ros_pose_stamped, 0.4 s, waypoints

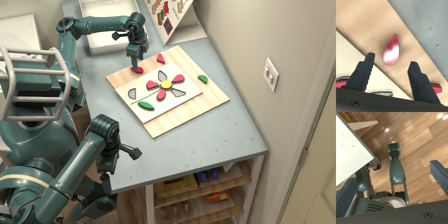R 311 -164 1113, 0 0 -100, 0 -100 0, 110. L 278 496 923, -1 0 -100, 23 97 0, 51. Base. Camera 564 -924 2321, -7 64 -77, 99 11 0
right_pose: {position: {x: 0.3115, y: -0.1641, z: 1.1131}, orientation: {x: -1.000, y: 0.000, z: 0.000, w: 0.001}}
right_gripper: {position: 0.1100}
left_pose: {position: {x: 0.2782, y: 0.4960, z: 0.9228}, orientation: {x: -0.115, y: -0.993, z: 0.000, w: 0.003}}
left_gripper: {position: 0.0514}
base: {forward: 0.0000, left: 0.0000, turn_left: 0.000}

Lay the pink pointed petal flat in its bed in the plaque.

right_pose: {position: {x: 0.3114, y: -0.1640, z: 1.1132}, orientation: {x: -1.000, y: 0.000, z: 0.000, w: 0.001}}
left_pose: {position: {x: 0.2777, y: 0.4945, z: 0.8887}, orientation: {x: -0.113, y: -0.994, z: 0.002, w: -0.001}}
base: {forward: 0.0000, left: 0.0001, turn_left: 0.000}
